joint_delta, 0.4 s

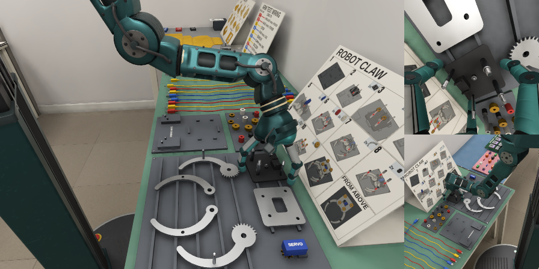R joints 34 17 65 -36 -60 -116, 404 -288 19, 0 0 -100, -7 100 0, 120, tips 0 -69 152, 59 34 153, -59 34 153. Torso joints 811. Base. Camera 17 -581 446, 43 69 -58, 84 -54 -2

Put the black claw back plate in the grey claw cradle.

R500500499500501500484t500507501i491495501m509495501 B500500500
